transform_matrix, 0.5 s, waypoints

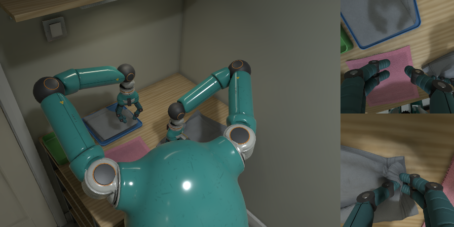R 342 -111 822, 0 -1 -100, -45 89 0, 0, tips 0 -3 145, 12 11 146, -12 12 146. L 467 59 959, 0 0 -100, -8 -100 0, 26, tips 0 22 145, 12 -21 146, -12 -21 146. Base. Camera -436 239 1820, 68 -28 -67, -35 -94 4
right matrix: -0.894 -0.448 -0.003 0.342 -0.448 0.894 -0.005 -0.111 0.005 -0.003 -1.000 0.822; gripper: 0.000; thumb: 0.000 -0.003 0.145; index: 0.012 0.011 0.146; middle: -0.012 0.012 0.146
left matrix: 0.997 -0.077 -0.005 0.467 -0.077 -0.997 -0.003 0.059 -0.004 0.003 -1.000 0.959; gripper: 0.026; thumb: 0.000 0.022 0.145; index: 0.012 -0.021 0.146; middle: -0.012 -0.021 0.146
base: 0.000 0.000 0.000

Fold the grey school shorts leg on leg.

right matrix: -0.894 -0.448 0.002 0.343 -0.448 0.894 -0.002 -0.115 -0.001 -0.002 -1.000 0.821; gripper: 0.032; thumb: 0.000 -0.026 0.145; index: 0.012 0.030 0.146; middle: -0.012 0.030 0.147
left gripper: 0.027; thumb: 0.000 0.023 0.145; index: 0.012 -0.021 0.147; middle: -0.012 -0.021 0.147
